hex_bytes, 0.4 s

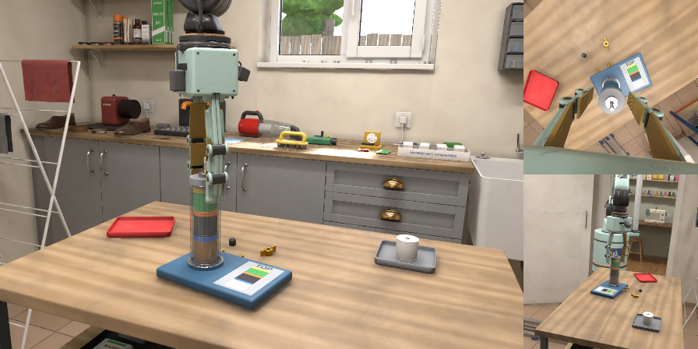R -98 190 783, 1 100 0, 42 0 -91, 88. Base. Camera 1220, 1 21 98, 100 -3 0

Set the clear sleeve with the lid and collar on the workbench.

7F480B7F3800800800B41800800800
